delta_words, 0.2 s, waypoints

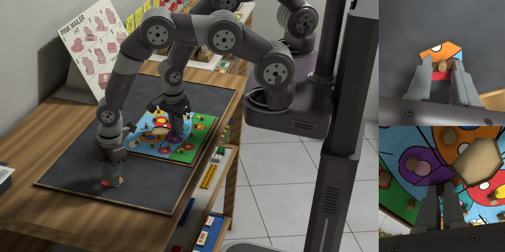R 2 1006 1681, 12 98 14, -76 0 65, 10. L -185 1015 1406, -1 100 0, 66 0 -75, 28. Base. Camera 1041, 2 51 86, 100 -4 0

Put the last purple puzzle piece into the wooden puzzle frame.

R left 1 up 1 tipaway 0 open 10 L right 0 close 28 B500500500
